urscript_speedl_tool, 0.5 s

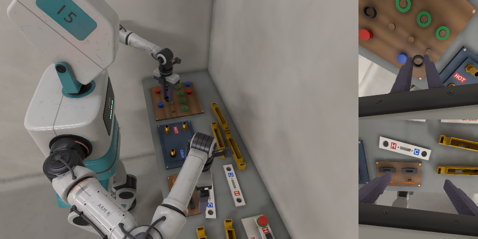R 58 824 434, 0 100 0, 10 0 -99, 128. L -74 910 1012, 0 100 0, 81 0 -58, 27. Base. Camera 991, -1 73 68, 100 2 0

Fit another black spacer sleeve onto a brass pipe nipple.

speedl(in_tool([0.000, 0.000, 0.000, 0.00, 0.00, 0.00]), a=5) # right
rq_move(0) # right
speedl(in_tool([-0.213, 0.151, 0.016, 0.00, 0.00, 0.00]), a=5) # left
rq_move(254) # left
set_base([0.000, 0.000, 0.000])
